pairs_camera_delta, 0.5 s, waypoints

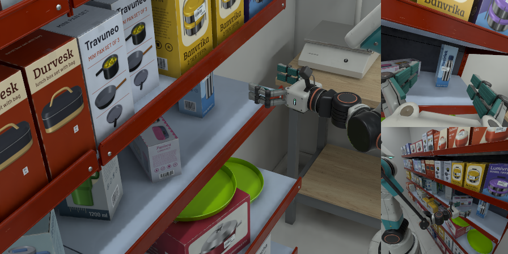R 202 -127 1629, -74 -34 58, 67 -44 60, 120. Camera 1021, -6 -83 -56

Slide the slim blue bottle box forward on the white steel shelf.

position x=-52 y=-37 z=+102 rotation rx=-0.3 ry=-5.5 rz=-4.3
